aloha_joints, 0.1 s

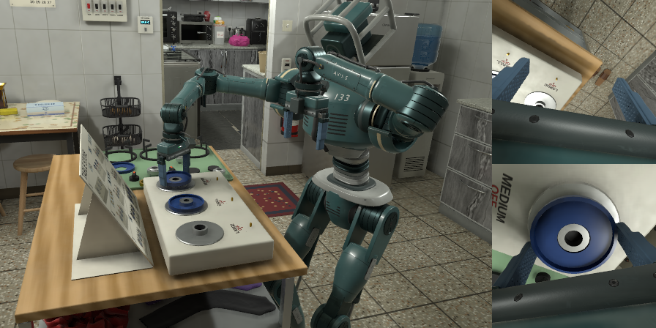R joints 98 48 -107 90 -84 80 -70, 504 -268 94, -2 0 -100, 94 35 -1, 103. L joints 113 38 -80 118 118 -102 84, 332 118 297, 0 0 -100, 0 100 0, 110. Torso joints 414. Base. Camera 1144 882 632, -59 -73 -35, -79 62 4
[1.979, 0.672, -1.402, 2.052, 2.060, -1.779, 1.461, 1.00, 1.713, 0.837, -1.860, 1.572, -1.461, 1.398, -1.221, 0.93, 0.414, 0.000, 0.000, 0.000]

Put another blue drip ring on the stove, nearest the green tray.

[1.979, 0.672, -1.402, 2.052, 2.060, -1.779, 1.461, 1.00, 1.703, 0.837, -1.862, 1.572, -1.468, 1.387, -1.219, 0.85, 0.414, 0.000, 0.000, 0.000]
